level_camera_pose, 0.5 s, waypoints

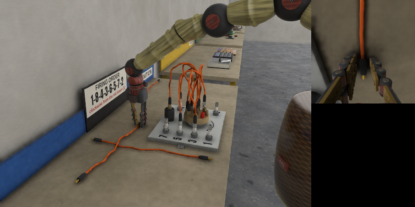R -74 548 1136, 6 99 13, -92 0 39, 27. Base. Camera 572, 0 37 93, 100 -1 0
R481637534506599513408500539027 B500500500

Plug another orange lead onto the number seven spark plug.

R481637534506599513408500539000
